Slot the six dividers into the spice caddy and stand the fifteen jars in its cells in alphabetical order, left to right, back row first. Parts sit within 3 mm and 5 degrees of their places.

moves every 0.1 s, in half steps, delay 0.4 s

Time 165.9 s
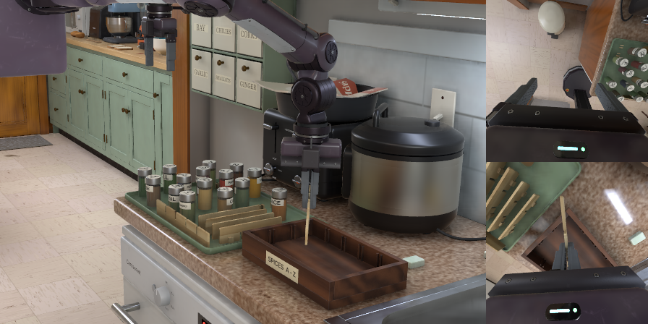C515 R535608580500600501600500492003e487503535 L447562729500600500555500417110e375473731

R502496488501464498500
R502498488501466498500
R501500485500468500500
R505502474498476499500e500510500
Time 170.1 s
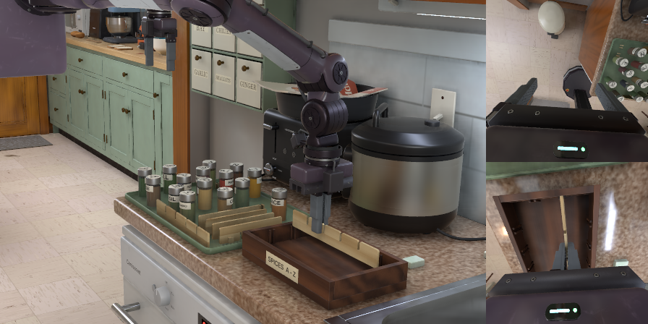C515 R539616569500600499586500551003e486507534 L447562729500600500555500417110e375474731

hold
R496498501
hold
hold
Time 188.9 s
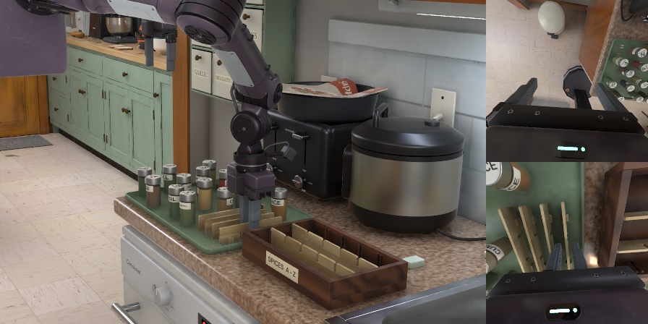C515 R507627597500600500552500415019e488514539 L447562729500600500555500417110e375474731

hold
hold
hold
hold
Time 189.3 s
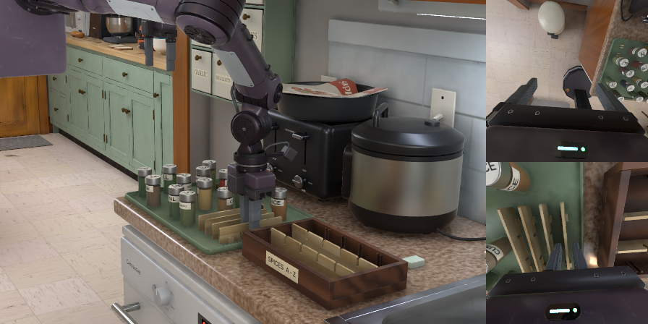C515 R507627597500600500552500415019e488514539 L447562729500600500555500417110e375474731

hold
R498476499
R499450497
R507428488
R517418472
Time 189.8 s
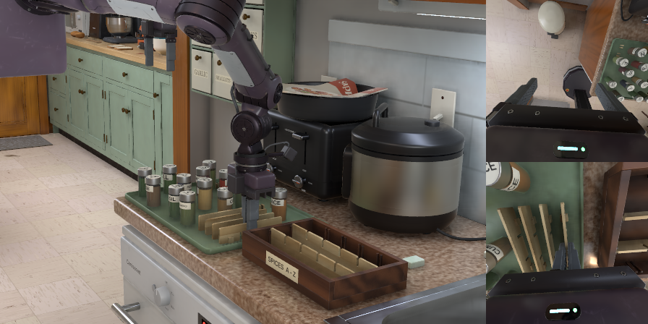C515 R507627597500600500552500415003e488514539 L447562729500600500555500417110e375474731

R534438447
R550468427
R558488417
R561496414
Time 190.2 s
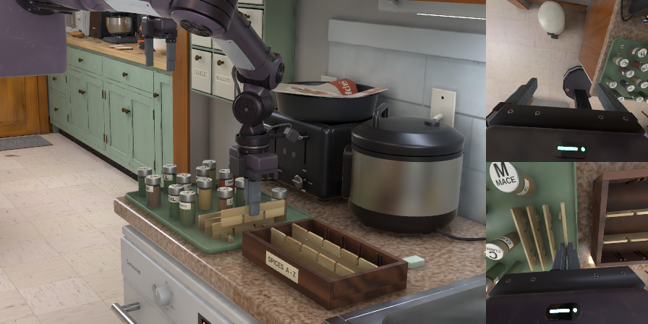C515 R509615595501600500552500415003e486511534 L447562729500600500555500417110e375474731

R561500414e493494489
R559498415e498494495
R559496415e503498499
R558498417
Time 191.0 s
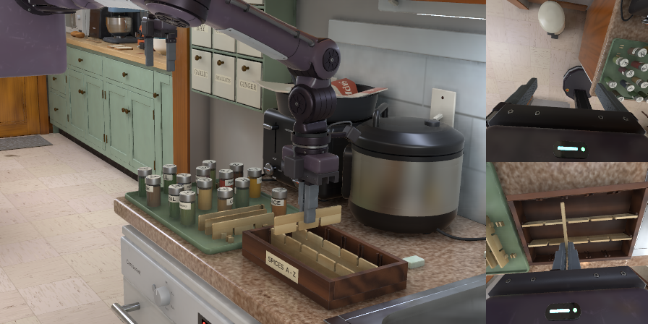C515 R536609557500600501552501415003e478507522 L447562729500600500555500417110e375474731

R519514471
R504520489
R496512499
hold
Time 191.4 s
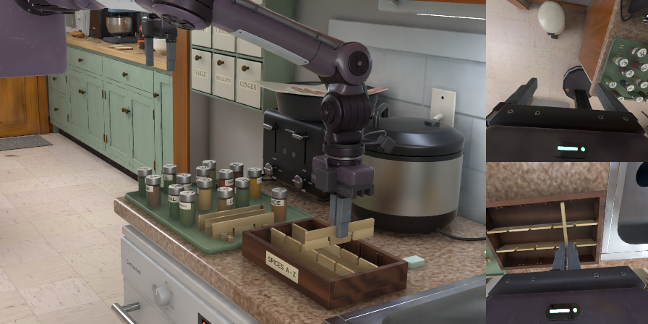C515 R547610542500600501552501415003e481508526 L447562729500600500555500417110e375474731

hold
hold
R497498501
hold
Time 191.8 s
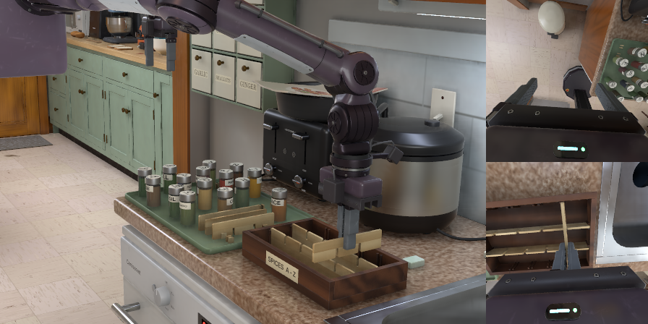C515 R548613541500600500552500415003e482509527 L447562729500600500555500417110e375474731

R497502501
R497510503
R496512505
R497508503
R496504501
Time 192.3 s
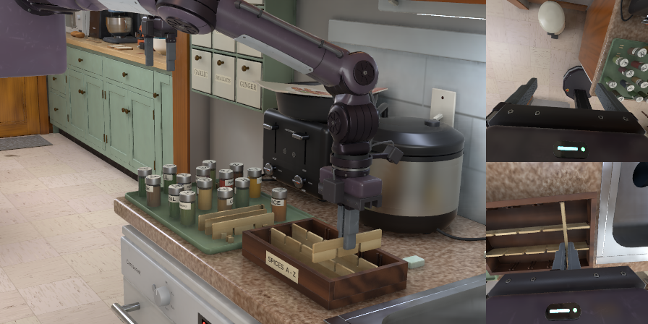C515 R548613541500600500552500415003e482509527 L447562729500600500555500417110e375474731

R494500498
R494500498
R496500501
R497502501
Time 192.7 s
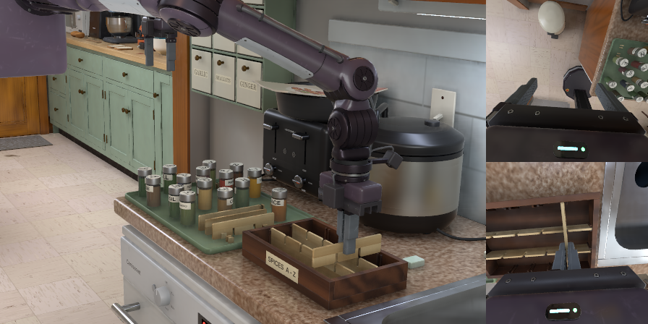C515 R548616541500600500552500415003e482510529 L447562729500600500555500417110e375474731

R499500497
R499500496
R499500496
hold
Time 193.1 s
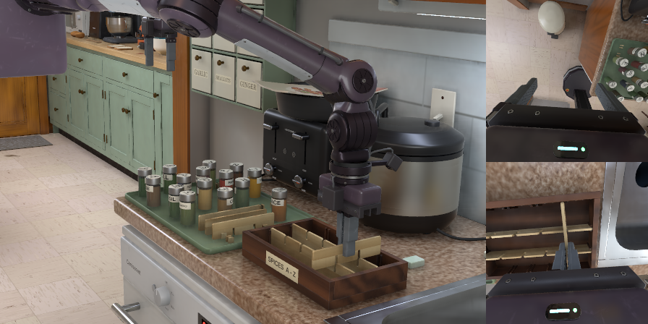C515 R548616541500600500552500415003e482510528 L447562729500600500555500417110e375474731

R499500497
R498500499
R497500501
R495500502
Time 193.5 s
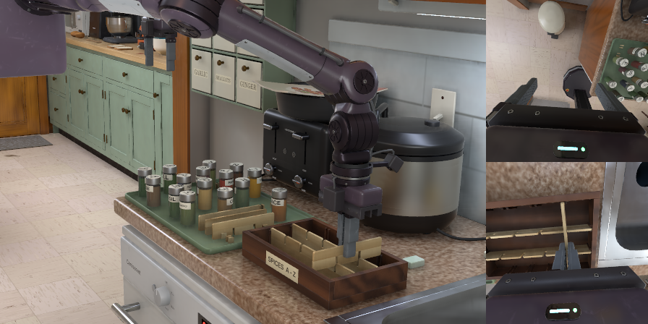C515 R548617541500600501552501415003e483511529 L447562729500600500555500417110e375474731

R496500501
hold
hold
hold
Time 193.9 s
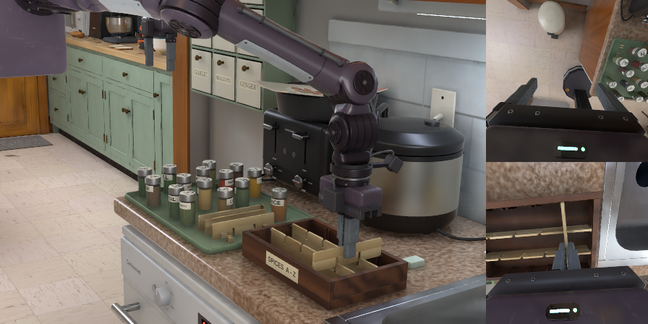C515 R548617541500600500552500415003e483511529 L447562729500600500555500417110e375474731

hold
hold
hold
hold
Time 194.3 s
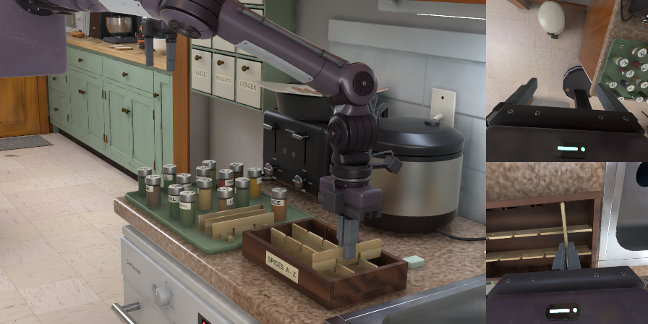C515 R548617541500600500552500415003e483511529 L447562729500600500555500417110e375474731

R495506502
R495516502
R496520501
R497518501
R496516501
R496514501
hold
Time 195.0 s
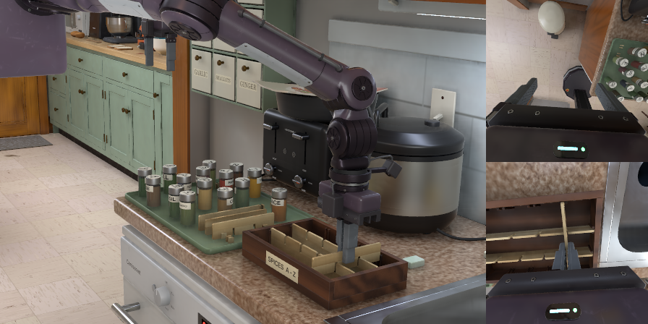C515 R548620541500600500552500415003e483512530 L447562729500600500555500417110e375474731

hold
R497498501500500500513
hold
hold
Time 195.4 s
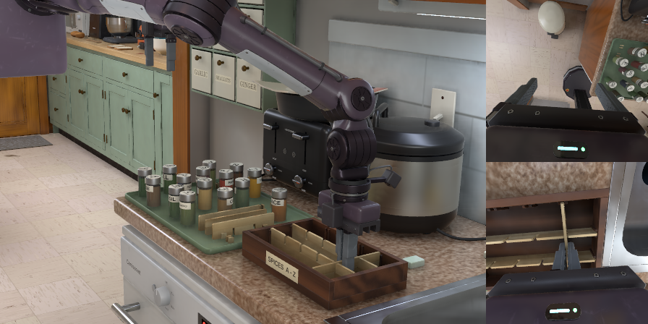C515 R548624541500600500552500415003e484514531 L447562729500600500555500417110e375474731

hold
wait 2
R496494499
R496474499
R495452502e497476490
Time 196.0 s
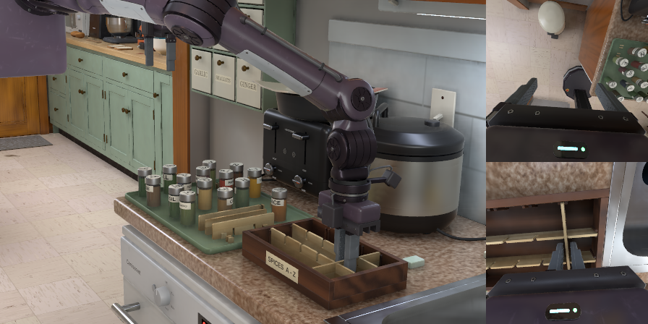C515 R548624541500600500552500415016e484514532 L447562729500600500555500417110e375474731

R486432516
R474424531500502500503
R457448554
R442478577
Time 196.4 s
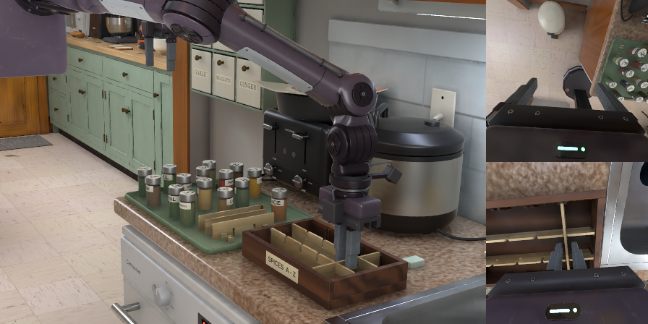C515 R548620541500600500552500415016e484513531 L447562729500600500555500417110e375474731

R437494586
R437498586499500502503
R437498586
R435498585e513496516
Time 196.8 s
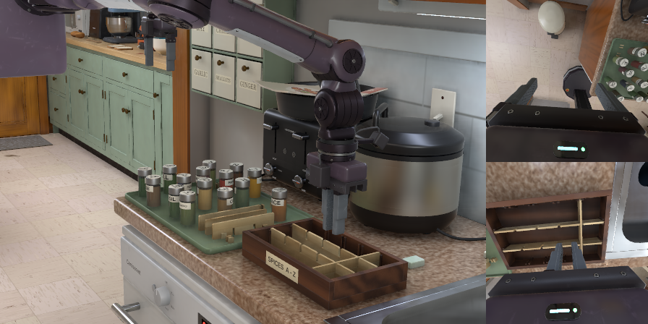C515 R541608550500600500551500414016e479507524 L447562729500600500555500417110e375474731

R434498587e516494521
R435498585
R435498585
R438498584
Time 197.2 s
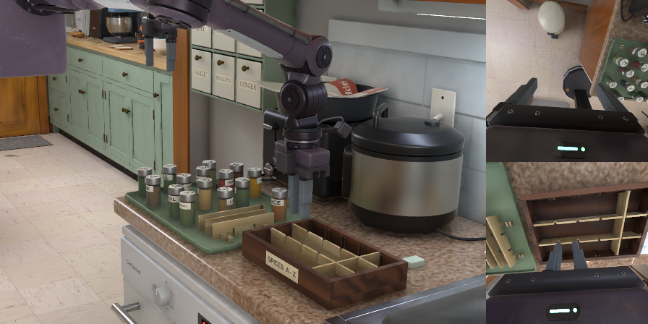C515 R527608569500600499551500414019e478507523 L447562729500600500555500417110e375474731

R445500576
R451500565
R461504550e522502540
R471508534e517500534
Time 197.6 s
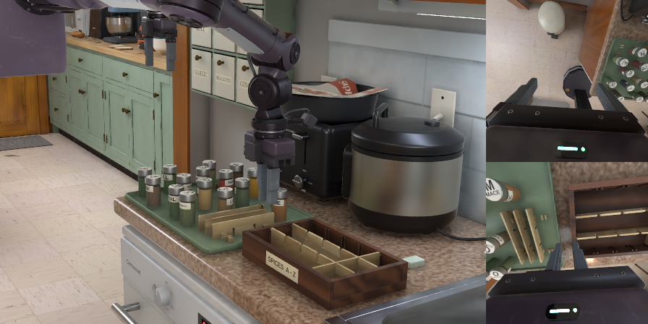C515 R512608591500600499551500414019e483508530 L447562729500600500555500417110e375474731

R483504517
R494500504503500499500
hold
hold
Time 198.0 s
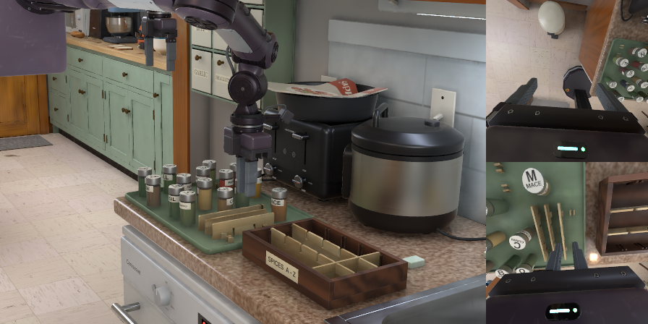C515 R504609601500600499551499414019e487508536 L447562729500600500555500417110e375473731

R498498499
hold
hold
R500500500
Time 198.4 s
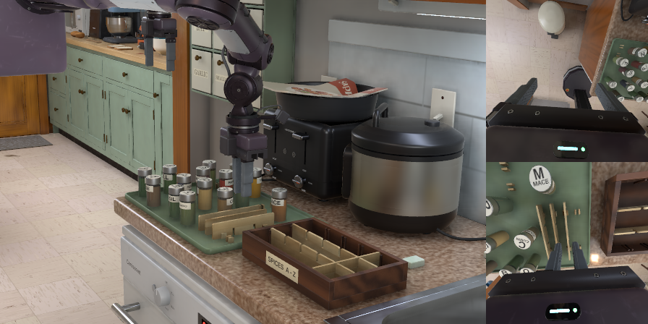C515 R503609603500600500551500414019e488508537 L447562729500600500555500417110e375473731

hold
hold
hold
R496520499
R497546497500498500500
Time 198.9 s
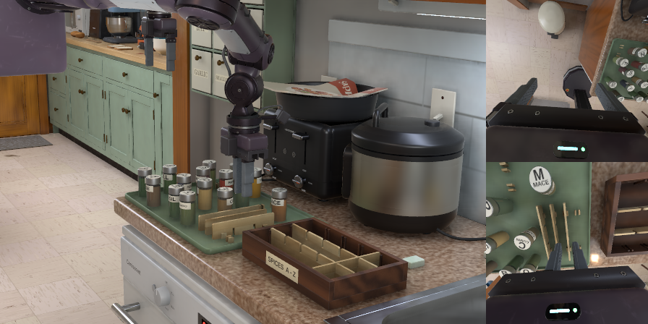C515 R503610603500600500551500414019e488508538 L447562729500600500555500417110e375473731

R498562499
R498564499
R498552499
R498532499
R498514499
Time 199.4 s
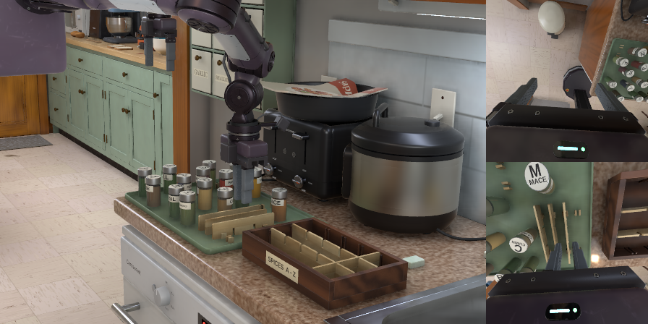C515 R503616603500600500552500415019e489512540 L447562729500600500555500417110e375473731

hold
hold
R498498499500500500481
hold
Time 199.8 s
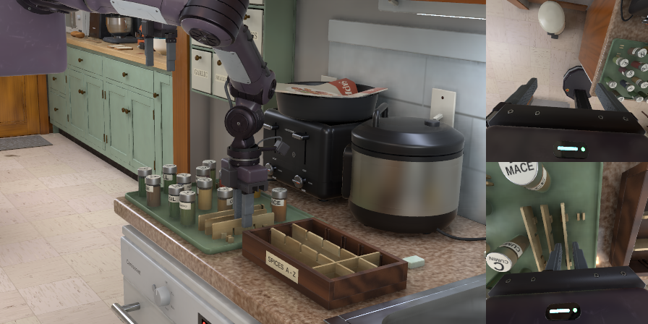C515 R503627603500600500552500415019e489516542 L447562729500600500555500417110e375473731

hold
hold
hold
hold
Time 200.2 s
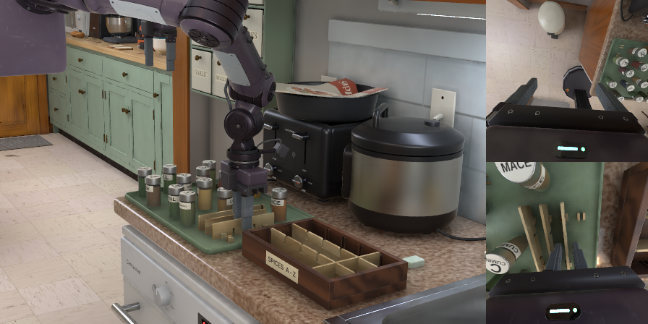C515 R503627603500600500552500415019e489516542 L447562729500600500555500417110e375473731

hold
hold
R498478499
R499454497
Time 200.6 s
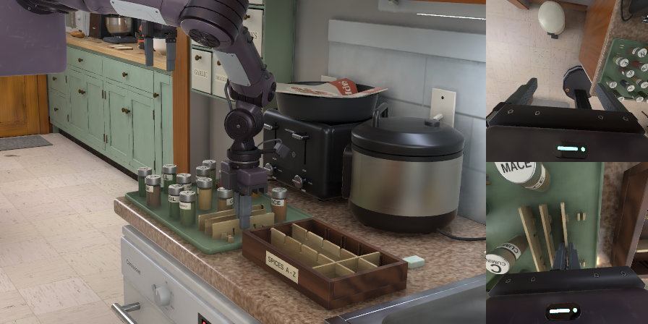C515 R503627603500600500552500415003e489516542 L447562729500600500555500417110e375473731

R504432489e496470482
R513422477e492466476
R529436455e483476464
R545460435e478484460
R556482422e478490462
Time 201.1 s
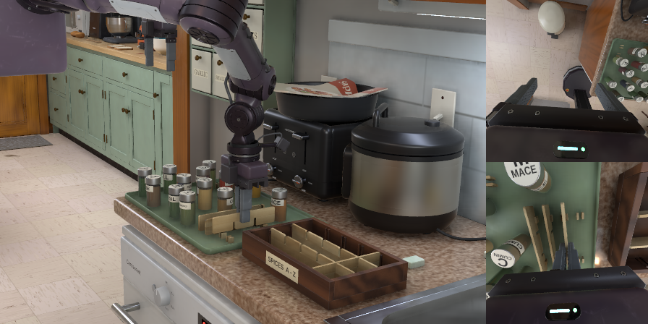C515 R503622603500600501552501415003e489514540 L447562729500600500555500417110e375473731

R559494419e482494472
R557500419e483498477
R557498421e490500486
R557498421e495500492
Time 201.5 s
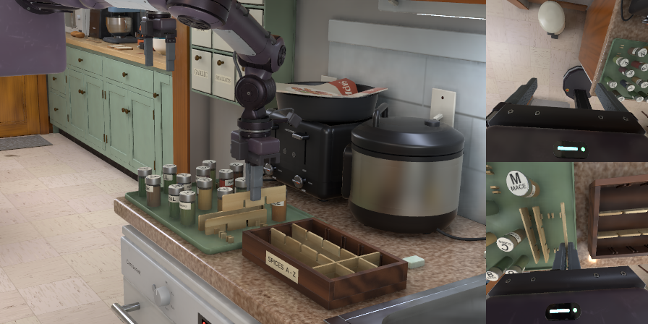C515 R510609593500600500552500415003e484508531 L447562729500600500555500417110e375473731

R557498421e499498497
R553498424
R549500429
R541504440
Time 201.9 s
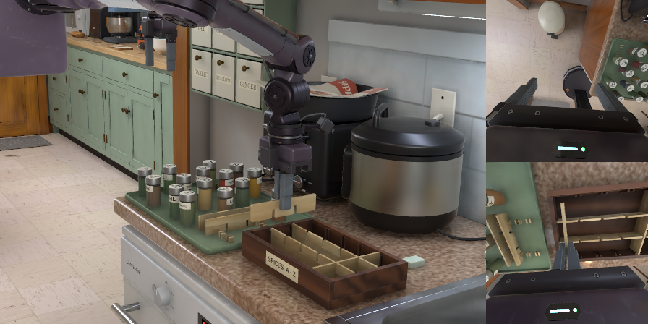C515 R525608573499600501552501415003e479507524 L447562729500600500555500417110e375473731

R534506455
R518514475
R503520492
R496512501
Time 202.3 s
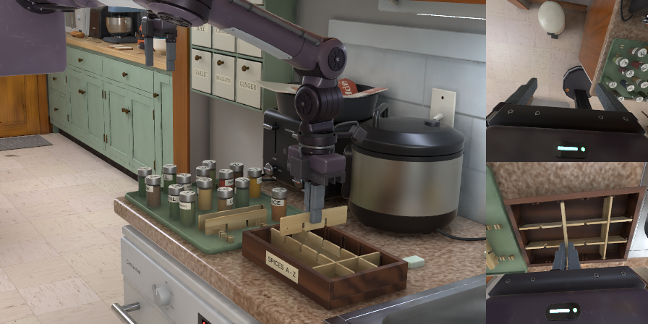C515 R536609558499600501552501415003e479507524 L447562729500600500555500417110e375473731

hold
hold
hold
hold
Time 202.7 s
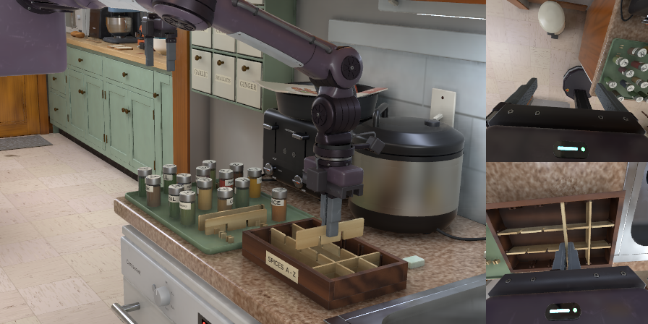C515 R541613552500600501552501415003e480508526 L447562729500600500555500417110e375473731

hold
R497506501498502499500
R497514503
R497512503
R497506501
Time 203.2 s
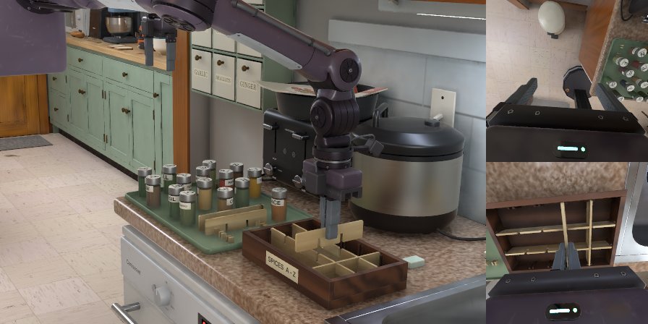C515 R541613552500600501552501415003e480508525 L447562729500600500555500417110e375473731

R494502500
R492500499
R494502498
R498502499
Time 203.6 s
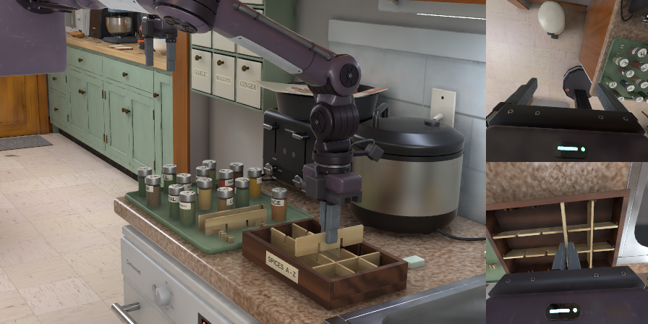C515 R541615552500600500551500414003e481509527 L447562729500600500555500417110e375473731

R498502499
R501500498
R501500496
R501500496
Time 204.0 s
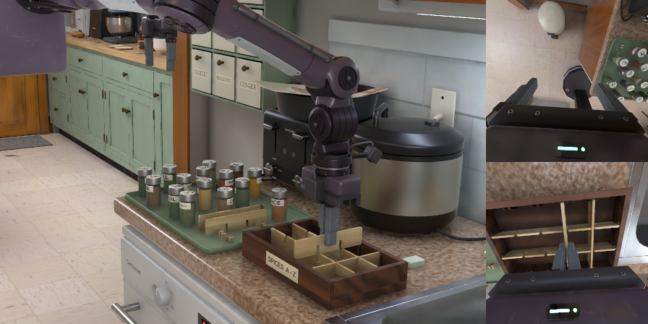C515 R541616552500600500551500414003e481509526 L447562729500600500555500417110e375473731

R499500497
R496500499
R496500501
R495498502
